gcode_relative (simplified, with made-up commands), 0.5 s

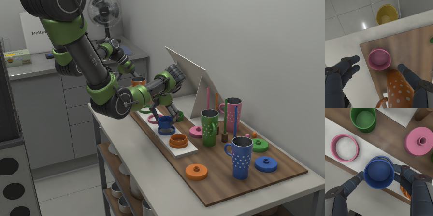R 505 116 984, 14 10 -98, 57 -82 0, 58, tips 0 -38 145, 12 36 147, -12 37 147. L 485 547 978, 0 0 -100, 94 -35 0, 85, tips 0 52 145, 12 -51 147, -12 -51 147. Base. Camera -38 -1155 1698, 35 83 -43, 91 -40 -4

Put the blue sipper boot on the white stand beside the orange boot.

T1 G91 G1 X0.7 Y-1.6 Z-0.5 A0.0 B0.0 C0.0 S42.9
T2 G91 G1 X0.1 Y-1.5 Z0.7 A0.0 B0.0 C0.0 S86.1
